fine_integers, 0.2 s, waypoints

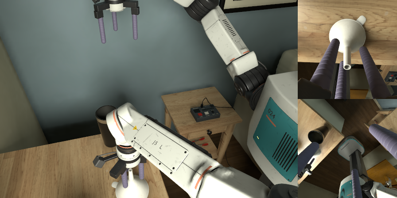R 543 -461 394, 0 0 -100, 0 -100 0, 116. L 592 -65 89, 0 0 -100, 27 -96 0, 50. Camera 640 335 740, -20 -75 -64, -97 26 0
54277,-46051,39367,-31394,0,24,11600,59197,-6495,8919,-31093,-4261,-22,4962

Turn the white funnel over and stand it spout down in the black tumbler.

54283,-46035,39363,-31403,2,11,11600,59197,-6463,8920,-31094,-4262,-24,962
